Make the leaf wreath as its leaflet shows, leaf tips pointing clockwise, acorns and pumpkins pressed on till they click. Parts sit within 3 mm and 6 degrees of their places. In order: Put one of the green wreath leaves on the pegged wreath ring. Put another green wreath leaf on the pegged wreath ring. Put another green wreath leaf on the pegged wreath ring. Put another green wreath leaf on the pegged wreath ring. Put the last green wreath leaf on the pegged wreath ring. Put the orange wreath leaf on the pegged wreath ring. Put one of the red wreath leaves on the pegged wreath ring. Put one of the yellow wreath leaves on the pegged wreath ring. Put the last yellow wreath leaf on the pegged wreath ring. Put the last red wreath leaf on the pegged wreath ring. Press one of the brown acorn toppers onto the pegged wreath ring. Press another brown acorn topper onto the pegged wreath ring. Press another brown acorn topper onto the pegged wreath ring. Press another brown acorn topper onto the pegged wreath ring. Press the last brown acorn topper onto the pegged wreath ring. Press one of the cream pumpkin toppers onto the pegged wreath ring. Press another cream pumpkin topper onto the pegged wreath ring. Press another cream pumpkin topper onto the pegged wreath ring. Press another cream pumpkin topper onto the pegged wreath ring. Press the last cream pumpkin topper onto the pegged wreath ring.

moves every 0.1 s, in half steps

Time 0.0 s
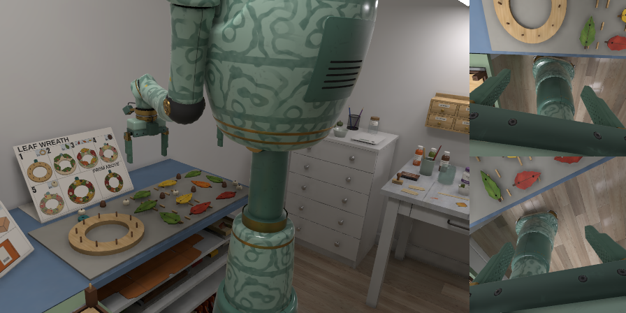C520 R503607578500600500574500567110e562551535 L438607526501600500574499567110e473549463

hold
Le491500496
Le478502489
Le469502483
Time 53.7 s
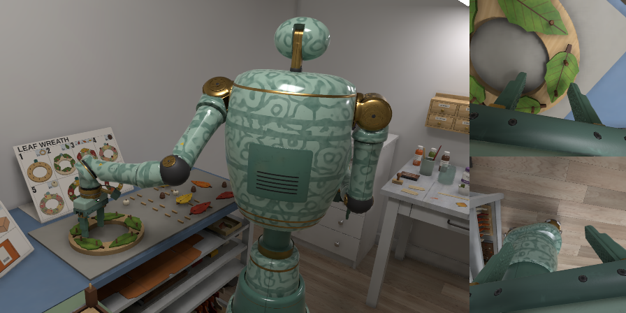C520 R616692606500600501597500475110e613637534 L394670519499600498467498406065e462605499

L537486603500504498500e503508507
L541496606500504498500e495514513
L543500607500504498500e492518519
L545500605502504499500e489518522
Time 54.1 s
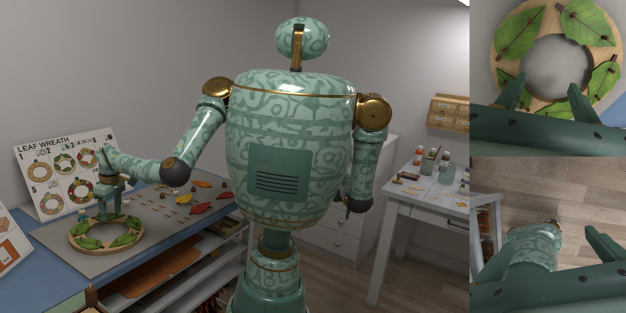C520 R616692606500600501597500475110e613637534 L402669540499600498464498407065e462608501

L545500605502504499500e483518527
L547500606e481520530
L548500604500504500500e475520535
L550500602500504500500e474520539
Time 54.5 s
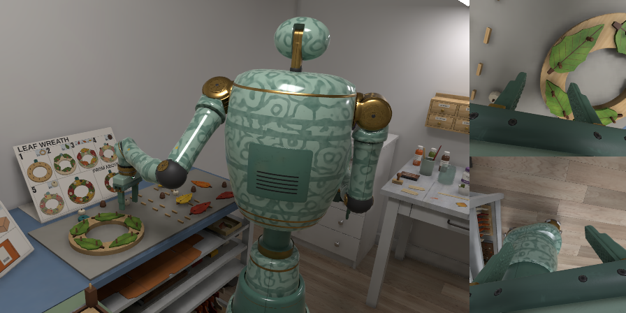C520 R616692606500600501597500475110e613637534 L412669562499600499462499408065e458612507

L550498600500504498500e473520545
L553498599500504498500e472522551
L553500599502504499500e471522555
L555500599502504500500e471522561
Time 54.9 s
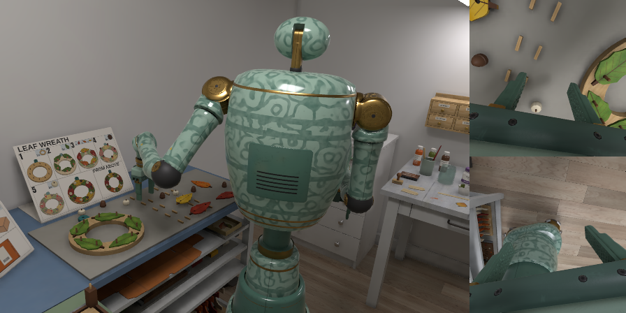C520 R616692606500600501597500475110e613637534 L422669583500600499459499409065e452616518

L557498598500504500500e474520568
L558498596500504498500e477520573
L558498596502504499500e480520577
L562498595502504499500e483520580
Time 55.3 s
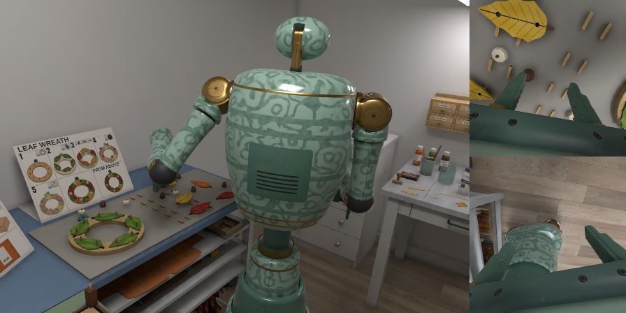C520 R616692606500600501597500475110e613637534 L434669603500600499457499410065e447620533

L563498593500504500500e490518586
L565500591500504500500e497516590
L565498591e503514591
L567498590502504499500e512514591
